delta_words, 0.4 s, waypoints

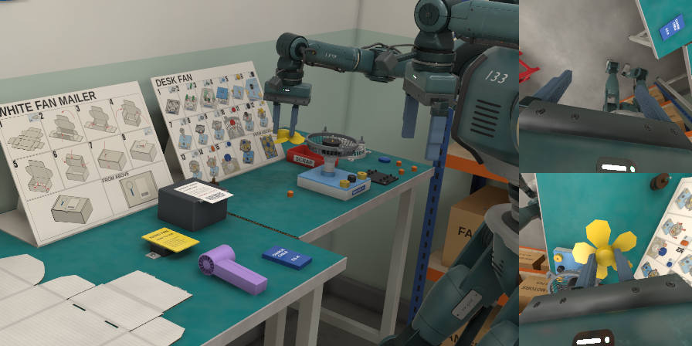R 101 507 1808, -1 100 1, -98 -1 21, 30. L 291 335 1185, 0 100 0, -13 0 99, 110. Base. Camera 679, 3 33 94, 100 -8 0

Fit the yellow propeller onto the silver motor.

R right 97 up 26 away 40 ccw 7 tipright 1 close 30 L right 0 B500501500
